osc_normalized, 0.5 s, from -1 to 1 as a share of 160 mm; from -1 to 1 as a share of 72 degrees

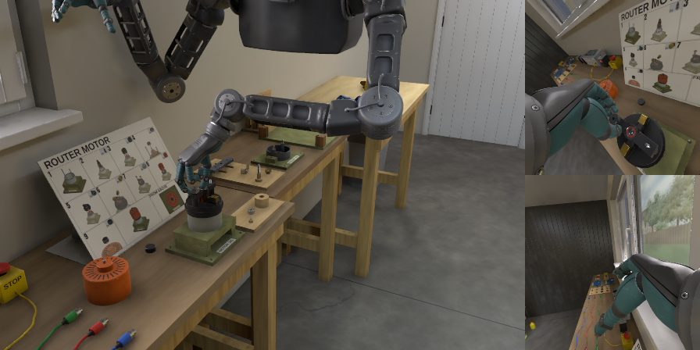R 475 -318 1425, 56 55 -62, 83 -40 39, 96, tips 15 -12 123, 21 106 124, 4 106 125, -13 107 122. L 416 -86 1028, -1 -1 -100, -88 48 0, 25, tips 15 -27 124, 23 -67 126, 6 -67 125, -10 -40 66. Base. Camera 1327 596 1548, -81 -43 -40, -47 88 -1

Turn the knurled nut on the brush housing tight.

[0.000, 0.000, 0.000, 0.000, 0.000, 0.000, -1.00, 0.000, 0.000, 0.000, 0.000, 0.000, 0.000, 0.000, 0.000, 0.000, 0.000, 0.000, 0.000, 0.012, 0.003, 0.001, -0.003, -0.004, 0.710, 0.47, 0.000, 0.000, 0.000, 0.000, 0.000, 0.000, 0.000, 0.000, 0.000, 0.000, 0.000, 0.000, 0.000, 0.000, 0.000]
